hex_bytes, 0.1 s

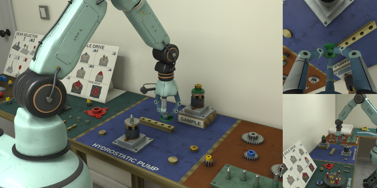R 83 552 1133, 1 100 1, 27 -1 96, 24, tips 0 -19 146, 18 10 146, -18 11 146. Base. Camera 657, -1 38 93, 100 3 0

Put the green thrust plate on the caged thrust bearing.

8E177978E800800800EEA800800800800800800800800800800800800
